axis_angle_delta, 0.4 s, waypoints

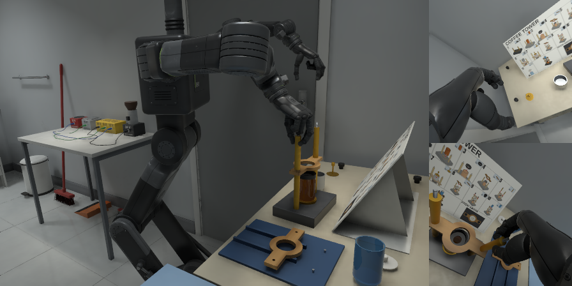R 402 -137 260, 1 2 -100, 91 -42 0, 10, tips 15 33 124, 24 58 126, 6 58 125, -10 42 56, -22 41 51. L 450 288 417, 0 0 -100, -95 30 0, 70, tips 15 -4 124, 24 -89 126, 6 -90 126, -10 -40 66, -22 -39 59. Base. Camera 370 -1037 503, -23 94 -27, 97 23 -5

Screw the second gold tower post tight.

right position: -0.1 0.1 0.0; rotation: -0.01 0.01 -1.00 47.1; gripper: 0.0; thumb: 0.2 1.0 -0.3; index: -0.1 -0.6 -0.2; middle: 0.0 -0.6 -0.2; ring: -0.1 0.1 0.0; little: 0.0 0.0 0.0
left position: 0.0 0.0 0.0; gripper: 7.1; thumb: 0.0 0.0 0.0; index: 0.0 0.0 0.0; middle: 0.0 0.0 0.0; ring: 0.0 0.0 -0.1; little: 0.0 0.0 0.0
base: 0.0 0.0 0.0
